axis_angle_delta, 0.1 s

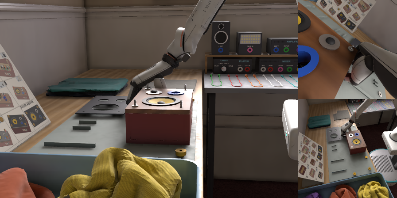R 623 -147 8, 0 9 -100, 94 33 3, 4, tips 25 47 154, 26 84 157, 9 62 105, -14 57 94, -30 55 85. Base. Camera 257 999 347, 29 -93 -23, -96 -29 -2

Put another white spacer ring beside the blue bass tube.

position: 0.0 0.0 0.0; gripper: 0.0; thumb: 0.0 0.2 0.0; index: 0.0 -0.4 0.0; middle: 0.0 0.0 0.0; ring: 0.0 0.0 0.0; little: 0.0 0.0 0.0
base: 0.0 0.0 0.0
